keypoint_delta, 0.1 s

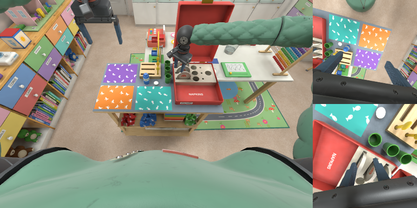R 144 553 572, 0 100 0, -68 1 73, 43. L -202 288 449, 0 100 0, -100 0 0, 110. Base. Head 0 60. Camera 1450, 0 87 49, 100 0 0

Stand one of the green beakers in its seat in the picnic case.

R490500500507500507494501493 L500500500 B500500500
